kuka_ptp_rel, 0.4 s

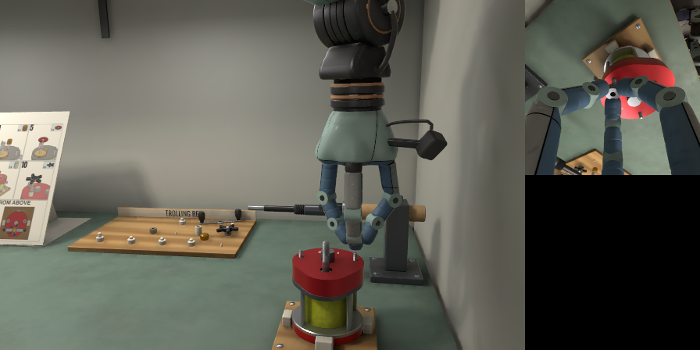R joints 26 29 94 5 48 -161, 459 -232 132, 1 -1 -100, -66 75 -1, 9, tips 0 -13 146, 12 6 146, -10 6 146. Torso joints 248. Base. Camera -31 -373 309, 86 47 -20, 47 -88 -3

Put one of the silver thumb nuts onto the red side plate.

PTP_REL {A1 -0.06, A2 0.53, A3 0.51, A4 0.07, A5 -1.04, A6 -0.06}
GRIP(0.0)
SET_index({index_x -0.6, index_y 1.2, index_z -0.1})
